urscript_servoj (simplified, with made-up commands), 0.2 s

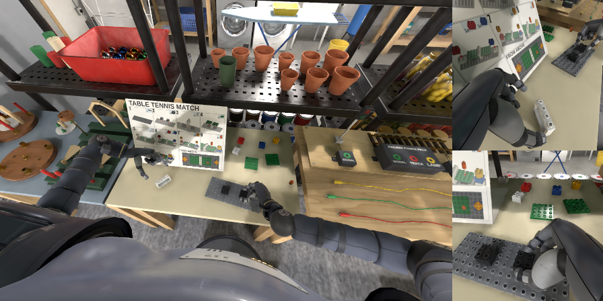R joints 32 40 -93 116 -19 -53 126, 364 -7 797, 6 60 -80, 99 -10 0, 16, tips 15 24 125, 15 64 125, 7 45 63, -10 42 56, -22 42 51. L joints -1 46 4 73 101 -88 -44, 371 379 829, -41 -55 -73, -80 61 0, 52, tips 15 -1 124, 15 -93 125, 6 -43 74, -10 -40 66, -21 -39 59. Torso joints 756. Camera 120 16 1455, 55 12 -83, 22 -98 0
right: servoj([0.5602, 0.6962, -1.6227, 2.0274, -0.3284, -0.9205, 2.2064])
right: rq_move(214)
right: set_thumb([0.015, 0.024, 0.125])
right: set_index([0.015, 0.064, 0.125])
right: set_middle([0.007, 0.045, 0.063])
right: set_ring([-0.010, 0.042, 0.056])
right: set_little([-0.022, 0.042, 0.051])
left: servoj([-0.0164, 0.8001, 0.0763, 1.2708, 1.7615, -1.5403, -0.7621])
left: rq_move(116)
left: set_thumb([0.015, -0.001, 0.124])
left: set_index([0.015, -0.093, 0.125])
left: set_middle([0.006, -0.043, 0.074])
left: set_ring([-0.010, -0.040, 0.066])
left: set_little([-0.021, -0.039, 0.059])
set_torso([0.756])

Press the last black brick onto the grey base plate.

right: servoj([0.5618, 0.6981, -1.6232, 2.0262, -0.3275, -0.9144, 2.2053])
right: rq_move(254)
right: set_thumb([0.019, 0.059, 0.111])
right: set_index([0.022, 0.031, 0.110])
right: set_middle([0.007, 0.046, 0.062])
right: set_ring([-0.011, 0.042, 0.056])
right: set_little([-0.021, 0.042, 0.051])
left: servoj([-0.0156, 0.8000, 0.0760, 1.2699, 1.7611, -1.5404, -0.7622])
left: rq_move(117)
left: set_thumb([0.016, 0.000, 0.124])
left: set_index([0.015, -0.092, 0.125])
left: set_ring([-0.010, -0.040, 0.065])
left: set_little([-0.021, -0.039, 0.060])
